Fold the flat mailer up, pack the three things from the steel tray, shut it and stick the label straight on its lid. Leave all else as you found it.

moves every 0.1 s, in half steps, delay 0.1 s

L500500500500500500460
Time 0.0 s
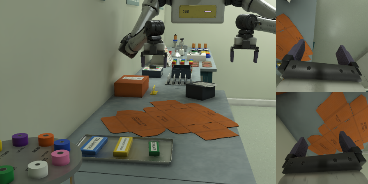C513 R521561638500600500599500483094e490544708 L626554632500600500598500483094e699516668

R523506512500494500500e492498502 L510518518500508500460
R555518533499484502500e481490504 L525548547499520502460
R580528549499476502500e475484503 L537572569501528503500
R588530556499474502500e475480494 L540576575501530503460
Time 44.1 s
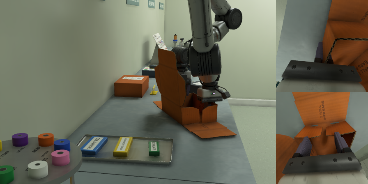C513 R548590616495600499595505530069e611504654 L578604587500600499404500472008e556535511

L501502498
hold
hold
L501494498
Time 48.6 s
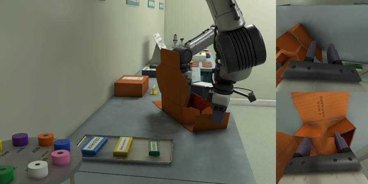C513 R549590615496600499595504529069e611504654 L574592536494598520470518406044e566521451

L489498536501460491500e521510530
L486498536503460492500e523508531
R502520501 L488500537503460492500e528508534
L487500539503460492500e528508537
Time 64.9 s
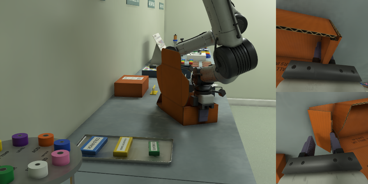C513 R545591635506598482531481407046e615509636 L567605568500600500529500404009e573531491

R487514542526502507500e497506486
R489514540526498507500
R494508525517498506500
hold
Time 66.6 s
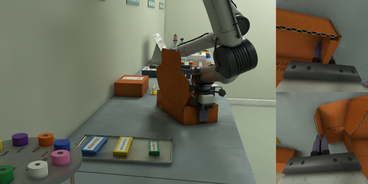C513 R543594643500600499529500404002e615510633 L567605568500600500529500404009e573531491

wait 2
R499478497
R501456491
R504446483
R507448478
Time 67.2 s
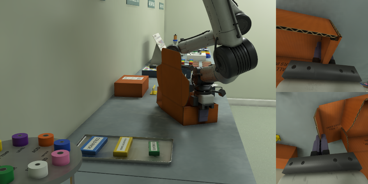C513 R543587641499600501530501404002e618507633 L567605568500600501529500404009e574531491

R510452469498500499500
R512458463
R514464456
R514472452
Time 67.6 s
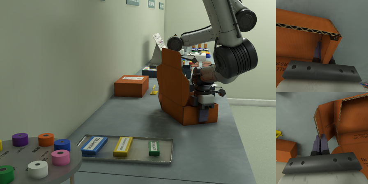C513 R546577633499600501530501404002e622503629 L567605568500600500529500404009e574531491

R516480449
R515486450498500499512
R510492466e509494470
R504498486
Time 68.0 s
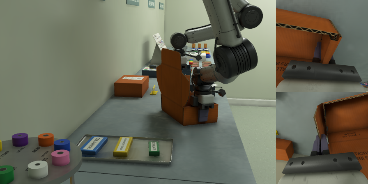C513 R548574625499600501530501404005e625501622 L567605568500600500529500404009e574531491

hold
hold
hold
R497498508
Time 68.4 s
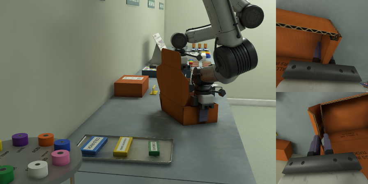C513 R548574625500600500530500404014e625501622 L567605568500600500529500404009e574531491

R491488540
R484478573498500499500
R476482594494500498500
R473496594490500496540
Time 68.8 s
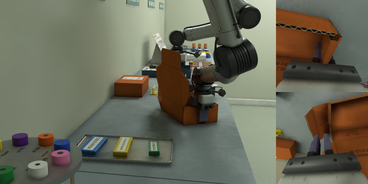C513 R545571637500600498529498404014e623501633 L567605568500600500529500404009e574531491

R476518582488500497540
R480536565486500496540
R487558539480500494540e460526536
R494570517478500493539e461532520
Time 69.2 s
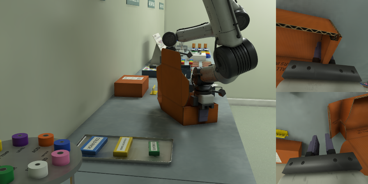C513 R541580651504599484529484406035e615505645 L567605568500600500529500404009e574531491

R504568490483500494500e471528501
R509554470489500495500e486520484
R515526450498500499500
R518502443506500502500
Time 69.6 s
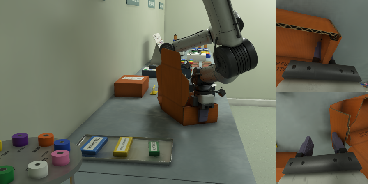C513 R543589646507597478528477407060e612509643 L567605568500600500529500404009e574531491

R520488439514500504500
R520486439517500506500
R520490439519500507500
R519498441522500507500
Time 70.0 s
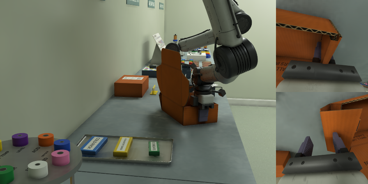C513 R547587633503599489529489405060e619506631 L567605568500600500529500404009e574531491

R518508445520500506500
R517516451514500504500
R510526469508500503500
R505536484504500500472e493510474
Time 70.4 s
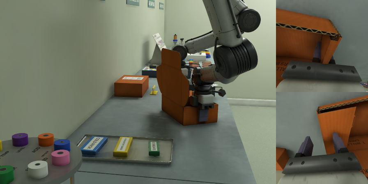C513 R550589623500600500529500404060e622505620 L567605568500600500529500404009e574531491

R502542497e487516487
R499540502500500500460e486516496
R498536506500500500460e487516501
R498532506500500500460e487514501
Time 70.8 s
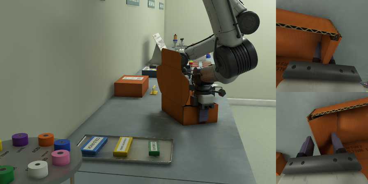C513 R550597622500600500529500404044e619508618 L567605568500600500529500404009e574531491

R498528506500500500460
R498524506502500501464
R497520508
R497516508
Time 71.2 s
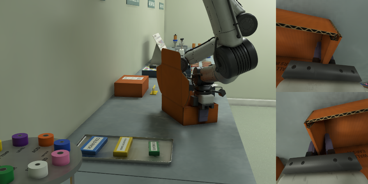C513 R550602622500600500529500404013e618510618 L567605568500600500529500404009e574531491

hold
hold
hold
hold
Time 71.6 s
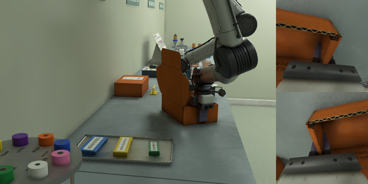C513 R550602623500600500529500404008e618510618 L567605568500600500529500404009e574531491

hold
hold
R499508502498500499509
R499514502
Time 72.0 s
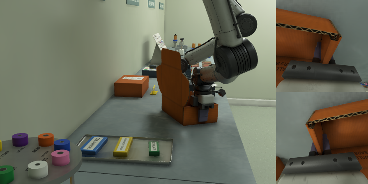C513 R550602623500600500529500404008e618510618 L567605568500600500529500404009e574531491

R499520502
R499526502
R499520502
R499522502500500500500
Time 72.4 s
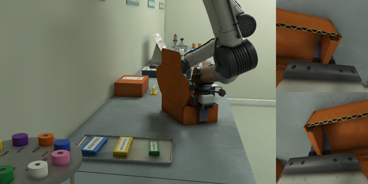C513 R550604623500600500529500404009e617511618 L567605568500600500529500404009e573531491

R499524502
R499526502500500500509
R499526502
R499528502
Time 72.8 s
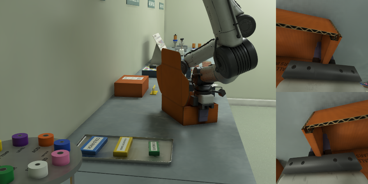C513 R550605623500600500529500404010e616511618 L567605568500600500529500404009e573531491

R499530502
hold
hold
hold
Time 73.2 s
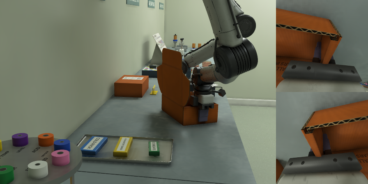C513 R550605623500600500529500404010e616511618 L567605568500600500529500404009e573531491

hold
hold
hold
hold
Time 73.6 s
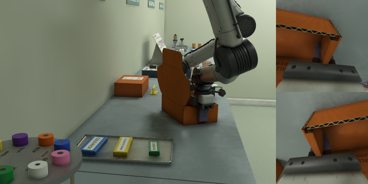C513 R550605623500600500529500404010e616511618 L567605568500600500529500404009e573531491

hold
hold
hold
R499524502500500500490 L498506499
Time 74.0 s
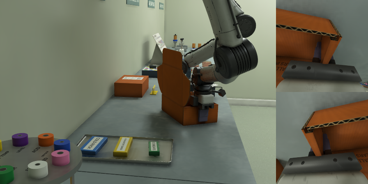C513 R550605623500600500529500404010e616511618 L567605568500600500529500404009e573531491

R499518502 L498498499500502500517
R499516502 L498496499
hold
hold
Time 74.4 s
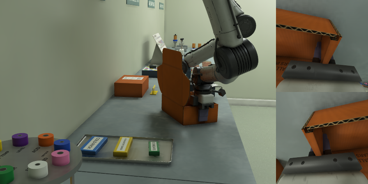C513 R550605623500600500529500404009e616511618 L567604568500600500529500404013e574531491

hold
hold
L498494499
L498458499
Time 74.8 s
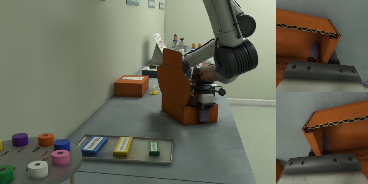C513 R550605623500600500529500404009e616511618 L567604568500600500528500404026e574531491

L500420500502498501520e517490480
L502412497502504504500e515490476
L502426494505510508500e509494475
L504448490507520514500
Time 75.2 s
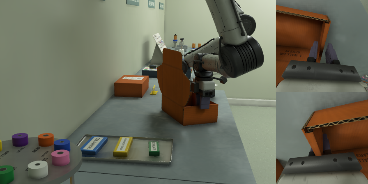C513 R550605623500600500529500404009e616511618 L567587567498600502525502403034e577529486

L505464489510528518500
L504474486510532521500
L503478488512532522500
L503478488512532522500
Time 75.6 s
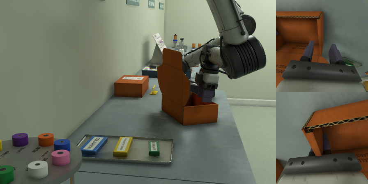C513 R550605623500600500529500404009e616511618 L568581565485598512504512401046e575529478

L504480486512532522500
L503478488513532520500e473498461
L503476488511532519500e470498462
L499472490511532519500e472498466
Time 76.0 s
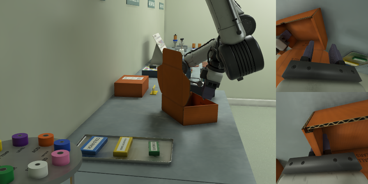C513 R550605623500600500529500404009e616511618 L569576562475594525478519404046e570528470

L500468493513532520500e474498467
L494462494512532522500e473498468
L492456495512532522500e471498472
L490454496513530520500e468498472
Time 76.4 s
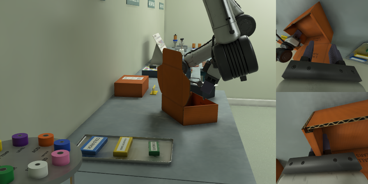C513 R550605623500600500529500404009e616511618 L568568561469586539454522414046e564528463

L490454496511530519500
L489454498510532521500
L489454498512532522500
L489454498513532520500
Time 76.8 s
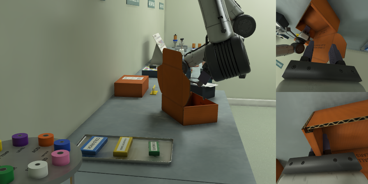C513 R550605623500600500529500404009e616511618 L566557561467576556430520431046e557527458

L490454496513532520500
L480452494513532520500e449494477
L467452493512532522500e435494475
L448452493511530519500e423490472
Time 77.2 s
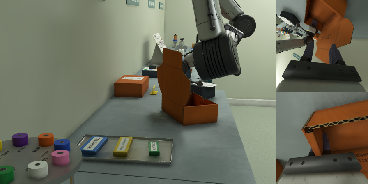C513 R550605623500600500529500404009e616511618 L562548560471567568415514449046e547526452

L436454492511530519500e413484473
L427462499511528519500e407484478
L430478510510524518500
L442500527505516510500
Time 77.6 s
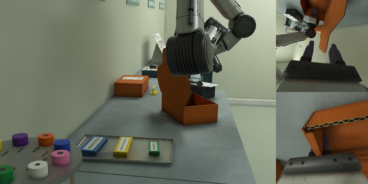C513 R550605623500600500529500404009e616511618 L547540560477558579405505469046e529523448

L458518540502506504468
L475526543
L485526538
L490522531
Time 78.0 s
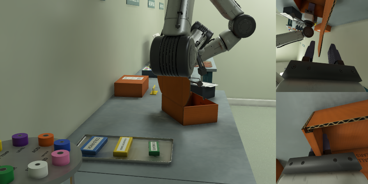C513 R550605623500600500529500404009e616511618 L543544568478557579405504470032e523526455

L491520525e487510527
L494512513e489506517
hold
L501500498
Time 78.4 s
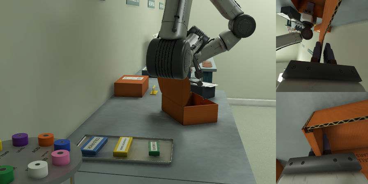C513 R550605623500600500529500404009e616511618 L542547571478557579405504470014e522527459

L500500500500500500486
hold
hold
hold
hold
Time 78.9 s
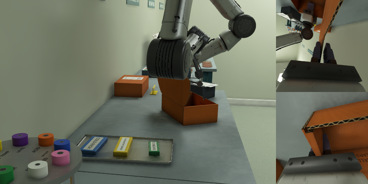C513 R550605623500600500529500404009e616511618 L542547572478557579405504470004e522527459

hold
hold
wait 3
L490502496494500513500
L481502493490500527500
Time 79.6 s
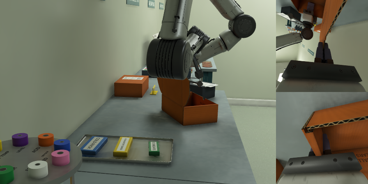C513 R550605623500600500529500404009e616511618 L542547572478557579405504470002e522527459

L478504490486500536500
L476506489485500538500
L476508489485500538500
L474510488487498539500e497502508
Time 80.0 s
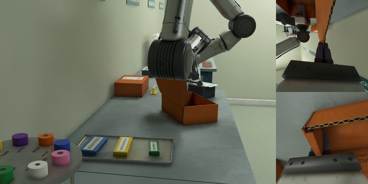C513 R550605623500600500529500404009e616511618 L537548570464556575407479471002e523528460

L476514489487498539500
L476516489485500538500
L478518490486500536500
L478520490486500536500
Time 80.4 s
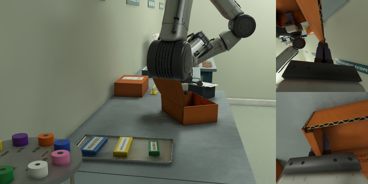C513 R550605623500600500529500404009e616511618 L533550569450550571416453474002e523528462

L478524490486500536500
L478526490486498536500e496504510
L479528492486498536500
L480528490487500535500
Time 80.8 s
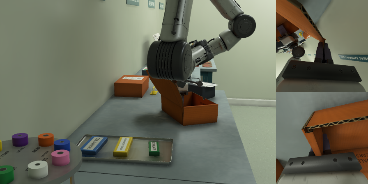C513 R550605623500600500529500404009e616511618 L528553567438541567432430479002e522529463

L482530491487500535500
L485528493488500530500
L499510497496500507500
L513492501505498482500
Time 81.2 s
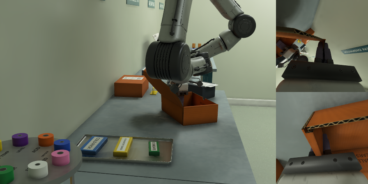C513 R550605623500600500529500404009e616511618 L525557566430531564449416484002e522529464

L524480503510498466500e503500495
L526478505509498463534
L526480505509500463500
L525482506509500463500
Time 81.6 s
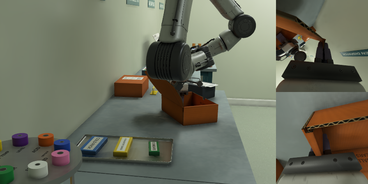C513 R550605623500600500530500405009e616511618 L529553568437541566432429479002e523529463

L525484506511498464500
R502514501500500500517 L523482505510498466500
R502506501 L514488504507500478500
R500498500
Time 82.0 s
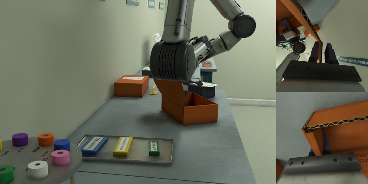C513 R550605623500600500530500405009e617511618 L534550569448550569418449474030e525529462

R499496502
hold
R500500500
hold
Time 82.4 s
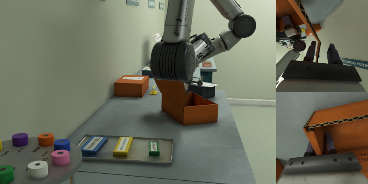C513 R550604623500600500530500405026e617511619 L534550569449550570417451474036e525529462

hold
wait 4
L500502500
hold
hold
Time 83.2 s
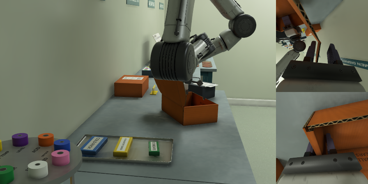C513 R550604623500600500530500405026e617511618 L534550569449550570417451474036e525529462

hold
R500458500 L518480469e503490476
R500418500500500500524 L533460438499500502540e515478448
R502410497498498499500 L518462424500492500540e518470435
R502428497494492501500 L486476429502482497540e511468438
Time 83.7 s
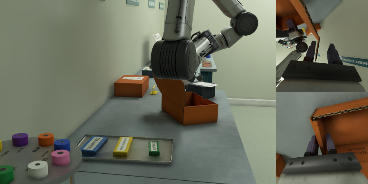C513 R550593623500600500530500405026e621506619 L538545561448550569417450474036e527526454

R498448496488484507500 L444492436503472495540e498466444
R502466494482476510500 L418502438502466494535e487466449
R503482492477472509500 L401510439501462491500e480466457
R502490494477470509500 L396514440503460492500e477466462
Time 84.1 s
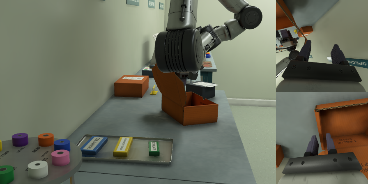C513 R550583622496599490542492410031e625500630 L526543547437552558422454457069e525518443

R503492492477470509500 L394516439503460492500e475466465
R505492492476470511500 L395516438501460491500e474468469
R505492492476470511500 L396514440501462491500e474470474
R506490494477470509500 L397514441503462492500e474472478
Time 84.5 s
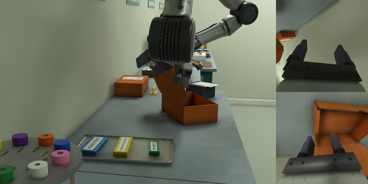C513 R551582620493596472561482423050e623495645 L504546534427555539435460436082e520511436

R504490493477472509500 L397514439503462492500e472472480
R505490492477472509500 L398514437501462491500e473474483
R505492492476470511500 L398514440501460491500e474478488
R506492494476470511500 L398514440501460491500e474478493
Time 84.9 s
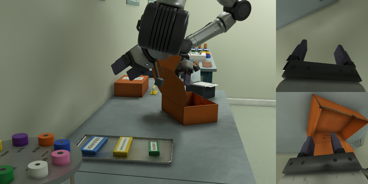C513 R552580618494590456577476441050e618491660 L482549522422560519453464419082e514506432

R506490494477470509500 L400514441501462491500e473480494
R504490493480474509500 L400514438501462491500e472482496
R503494495487484506500 L400514438503462492500e471486501
L408512444502464494500e472490503
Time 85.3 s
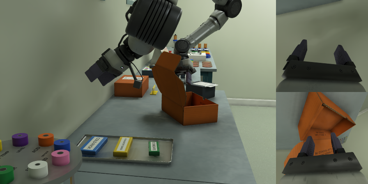C513 R553578617498582442589475462050e612489670 L461552509424564498475468409082e508502432

L443508463500476496500
R500500500500500500500 L478502486
hold
hold
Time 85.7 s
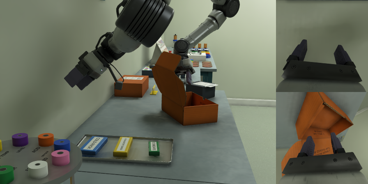C513 R553578617499581441589475463050e612489670 L451554503426567488487469406082e506501432

hold
hold
B500497504
B499488515
